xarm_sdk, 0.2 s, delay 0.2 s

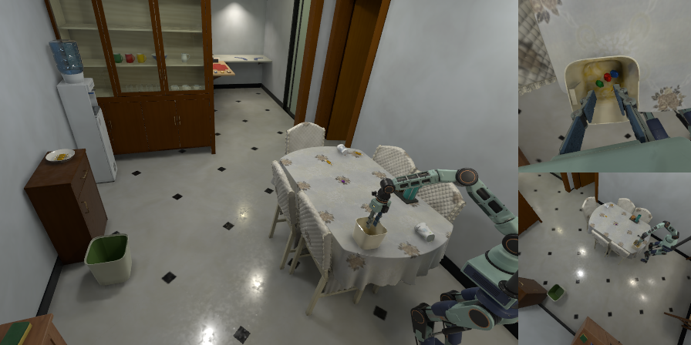R 517 363 918, 0 1 -100, 1 -100 -1, 42. Base. Camera -307 1501 2031, 76 -35 -55, -38 -92 6
arm.set_servo_cartesian([517.5, 362.7, 918.1, -179.6, -0.3, 0.5])
arm.set_gripper_position(256)
base.move(0.0, 0.0, 0.0)

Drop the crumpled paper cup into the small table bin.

arm.set_servo_cartesian([494.7, 275.7, 944.7, -179.6, 0.3, -1.8])
arm.set_gripper_position(386)
